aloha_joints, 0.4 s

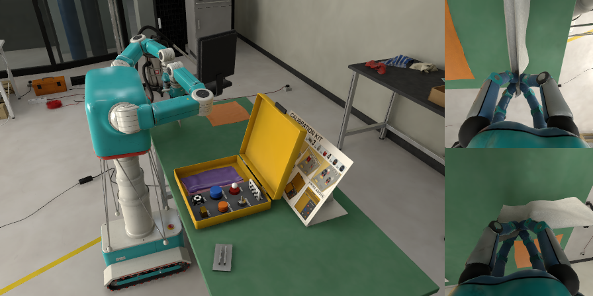R joints 92 12 -62 101 88 -93 61, 307 89 158, 0 13 -99, 71 70 9, 2, tips 0 -9 122, 9 0 123, 0 7 121, -9 0 122. L joints 72 84 -54 140 -74 83 -61, 303 256 159, -1 -13 -99, -70 -71 10, 6, tips 0 9 120, 9 0 120, 0 -11 121, -8 0 120. Torso joints 384. Base. Camera 38 -1480 952, 26 79 -56, 95 -31 -1
[1.260, 1.466, -0.943, 2.445, -1.297, 1.455, -1.066, 0.05, 0.000, 0.009, 0.120, 0.009, 0.000, 0.120, 0.000, -0.011, 0.121, -0.008, 0.000, 0.120, 1.614, 0.214, -1.087, 1.767, 1.541, -1.631, 1.067, 0.02, 0.000, -0.009, 0.122, 0.009, 0.000, 0.123, 0.000, 0.007, 0.121, -0.009, 0.000, 0.122, 0.384, 0.000, 0.000, 0.000]

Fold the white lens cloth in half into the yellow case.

[1.261, 1.466, -0.943, 2.446, -1.296, 1.455, -1.064, 0.00, 0.000, -0.002, 0.114, -0.009, 0.000, 0.109, 0.000, 0.008, 0.110, 0.009, 0.000, 0.109, 1.614, 0.215, -1.087, 1.770, 1.541, -1.631, 1.069, 0.00, 0.000, 0.007, 0.112, -0.014, 0.000, 0.107, 0.000, -0.014, 0.107, 0.013, 0.000, 0.107, 0.384, -0.001, 0.002, -0.031]
